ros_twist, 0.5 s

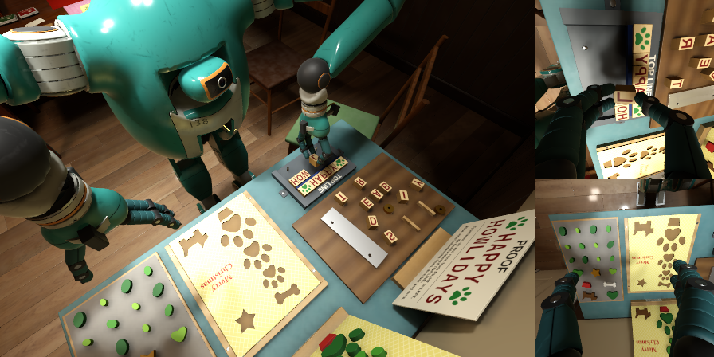R 371 -289 264, 0 0 -100, 0 100 0, 126, tips 0 -75 146, 12 74 147, -12 74 147. L 352 179 84, 22 -3 -97, 97 -8 22, 26, tips 0 22 146, 12 -21 147, -12 -21 147. Base. Camera 617 -188 664, -43 32 -85, 63 78 -3

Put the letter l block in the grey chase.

right_twist: {linear: {x: 0.000, y: 0.000, z: 0.000}, angular: {x: 0.00, y: 0.00, z: 0.00}}
right_gripper: {position: 0.126}
right_thumb: {thumb_x: 0.000, thumb_y: 0.000, thumb_z: 0.000}
right_index: {index_x: 0.000, index_y: 0.000, index_z: 0.000}
right_middle: {middle_x: 0.000, middle_y: 0.000, middle_z: 0.000}
left_twist: {linear: {x: -0.009, y: -0.023, z: -0.024}, angular: {x: -0.01, y: -0.03, z: 0.12}}
left_gripper: {position: 0.011}
left_thumb: {thumb_x: 0.000, thumb_y: 0.000, thumb_z: 0.000}
left_index: {index_x: 0.000, index_y: 0.000, index_z: 0.000}
left_middle: {middle_x: 0.000, middle_y: 0.000, middle_z: 0.000}
cmd_vel: {linear: {x: 0.000, y: 0.000}, angular: {z: 0.000}}
